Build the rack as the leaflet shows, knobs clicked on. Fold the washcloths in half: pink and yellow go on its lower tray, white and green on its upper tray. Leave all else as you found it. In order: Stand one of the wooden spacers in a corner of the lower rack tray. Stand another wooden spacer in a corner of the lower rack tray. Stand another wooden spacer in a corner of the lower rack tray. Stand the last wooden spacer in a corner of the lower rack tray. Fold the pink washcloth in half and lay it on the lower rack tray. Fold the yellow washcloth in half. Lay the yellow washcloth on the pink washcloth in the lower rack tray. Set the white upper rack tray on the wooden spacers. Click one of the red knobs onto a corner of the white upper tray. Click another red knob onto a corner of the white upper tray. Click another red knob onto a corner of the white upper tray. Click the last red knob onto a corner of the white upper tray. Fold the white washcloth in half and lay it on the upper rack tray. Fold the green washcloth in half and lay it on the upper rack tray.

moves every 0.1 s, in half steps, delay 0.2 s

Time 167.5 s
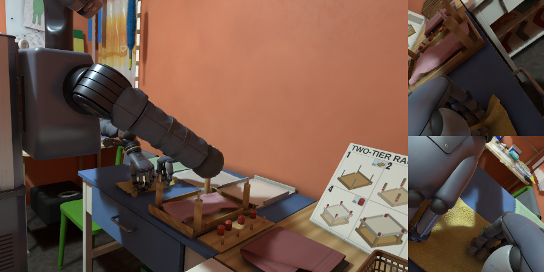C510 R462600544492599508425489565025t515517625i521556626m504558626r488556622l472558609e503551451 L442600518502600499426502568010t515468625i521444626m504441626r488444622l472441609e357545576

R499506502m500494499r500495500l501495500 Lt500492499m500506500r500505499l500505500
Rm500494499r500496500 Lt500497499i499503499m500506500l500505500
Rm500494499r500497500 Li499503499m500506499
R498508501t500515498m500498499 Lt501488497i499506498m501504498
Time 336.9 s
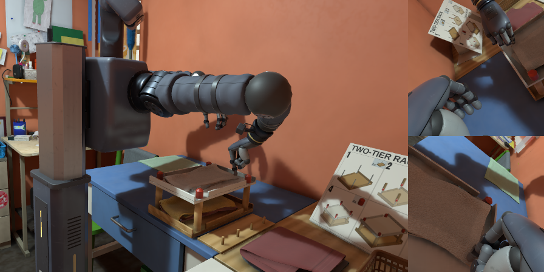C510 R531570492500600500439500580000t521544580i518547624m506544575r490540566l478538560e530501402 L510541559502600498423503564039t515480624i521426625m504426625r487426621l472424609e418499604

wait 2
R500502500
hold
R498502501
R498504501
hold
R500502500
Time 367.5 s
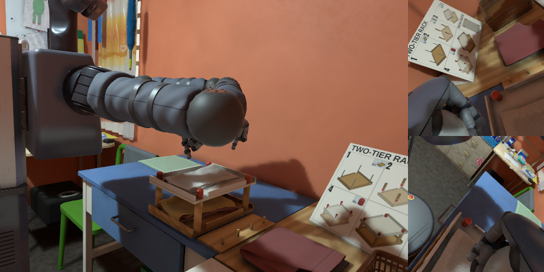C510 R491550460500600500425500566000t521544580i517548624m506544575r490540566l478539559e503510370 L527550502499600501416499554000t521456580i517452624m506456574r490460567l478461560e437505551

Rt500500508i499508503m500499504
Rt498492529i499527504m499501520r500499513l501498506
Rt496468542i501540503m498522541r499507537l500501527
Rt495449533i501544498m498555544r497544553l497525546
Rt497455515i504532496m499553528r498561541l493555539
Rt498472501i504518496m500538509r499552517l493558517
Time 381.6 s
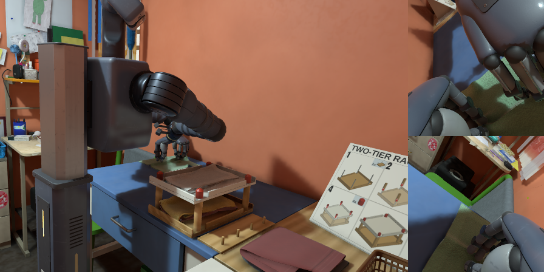C510 R449595610495600505432493573010t515534624i521560626m504558625r487560622l472562609e510539523 L471597631504600495431507573000t515468624i521453625m503455624r488453621l472451609e395535607

R499488502497500495500i500504500l500506500 L505488495503500503500
R499488502497500497500t500493500i500506500m500506500r500506500l500507500 L505488495503500503500
R499488502495500497500t500494500i500506500m500506500r500505500l500506500 L505490495503500503500
R498490501t500494500i500506500m500505500r500505500l500505500 L505490495503500503500
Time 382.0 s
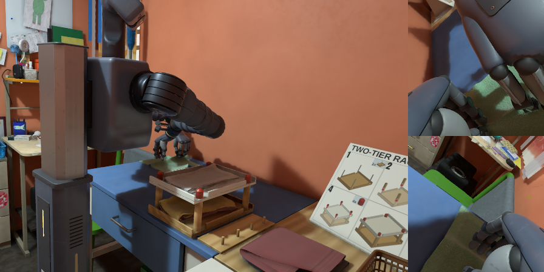C510 R449593610498600502432497573026t515527624i521567626m504568625r487568622l472570609e509537525 L472594630502600498431503573000t515468624i521453625m503455624r488453621l472451609e394533608

R498492501498500499500t500496500m500504500r500504500l500504500 L503492497503500503500
Rl500502500 L501494498502500501500
R500496500499500498500
R500498500
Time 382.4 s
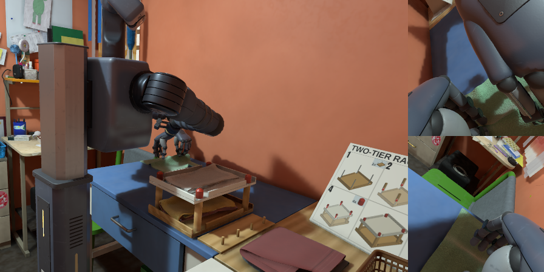C510 R449591610500600500432500573038t515520624i521574626m504574625r487574622l472576609e508535526 L473592629499600500431499573000t515468624i521453625m503455624r488453621l472451609e394532609

hold
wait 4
R501502498
hold
hold
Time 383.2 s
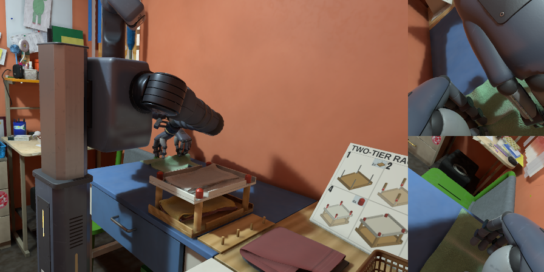C510 R449590610501600500432501573039t515520624i521574626m504574625r487575622l472577609e507534527 L473592629499600500431499573000t515468624i521453625m503455624r488453621l472451609e394532609

hold
R500502500
R500506500
R500514500501500502500
R501520502502500501500
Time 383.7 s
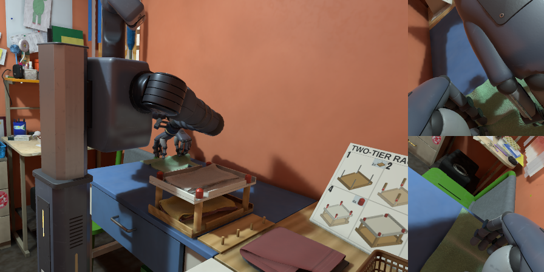C510 R449591610501600500432501573039t515520624i521574626m504574625r487575622l472577609e507534527 L473592629499600500431499573000t515468624i521453625m503455624r488453621l472451609e394532609

R502522501502500501500
R502524501502500501500
R502522501
R500516500502500501500
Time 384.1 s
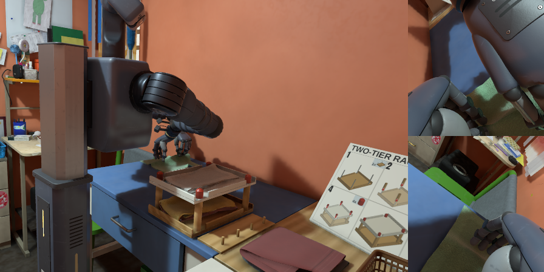C510 R449595611500600501432499573039t515520624i521574626m504574625r487575622l472577609e507537526 L473592629499600500431499573000t515468624i521453625m503455624r488453621l472451609e394532609

R500512500
R500508500
R500502500
hold
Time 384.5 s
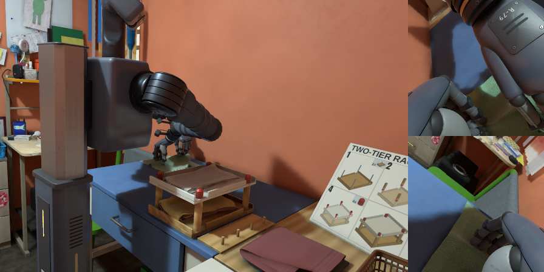C510 R449599611499600502432498573039t515520624i521574626m504574625r487575622l472577609e506540525 L473592629499600500431499573000t515468624i521453625m503455624r488453621l472451609e394532609

hold
R500502500
R500504500
R500506500
R500506500
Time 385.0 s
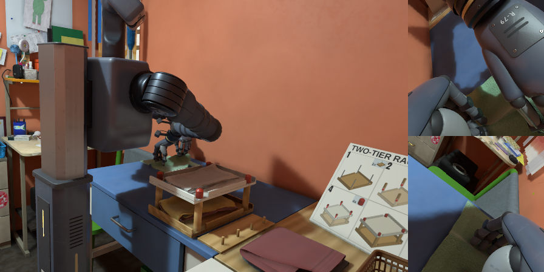C510 R449600611499600502432498573039t515520624i521574626m504574625r487575622l472577609e506540525 L473592629499600500431499573000t515468624i521453625m503455624r488453621l472451609e394532609

R500508500
R500508500
R499508498
Rt501500500
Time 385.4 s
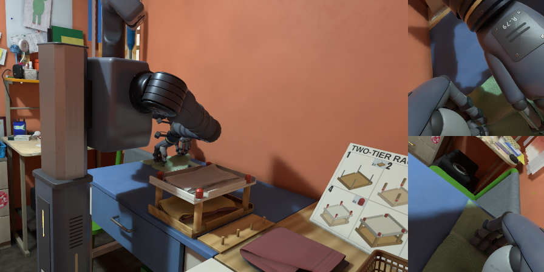C510 R449601611499600502432497573040t515519624i521574626m504574625r487575622l472577609e505541525 L473592629499600500431499573000t515468624i521453625m503455624r488453621l472451609e394532609

R500508500
Ri500501499
Rt501505500i500494500m500495500r500495500l500495500
R501508498i500495500
R501508498501500502500m500495500r500495500l500495500
Ri500494500m500495500r500495500l500495500
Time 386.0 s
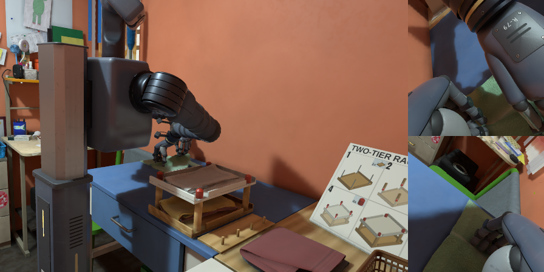C510 R449601611499600502432498573040t514519624i521574625m504574625r487575622l472577609e505541525 L473592629499600500431499573000t515468624i521453625m503455624r488453621l472451609e394532609

R501508498t501505500m500495500r500495500l500495500
Ri500494500m500495500r500495500l500495500
R501508498501500502500t501505500i500494500m500495500r500495500l501494500
Rt501506500i500493500m500494500r500495500l501494500
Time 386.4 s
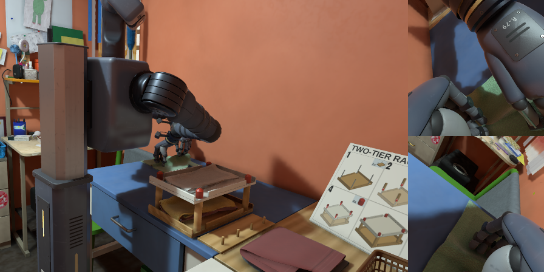C510 R449601611498600502432497573031t514521624i521566626m504567625r487567622l472569609e505541525 L473592629499600500431499573000t515468624i521453625m503455624r488453621l472451609e394532609

R501508498501500502500t501506500i500493500m500494500r500495500l500494500
Rt501502500i500492500m500494500r500495500l500495500
R499508498503500503500i500492499m500494499r500495500l500495500
R501508498i500491499m500493500r500494500l500494500
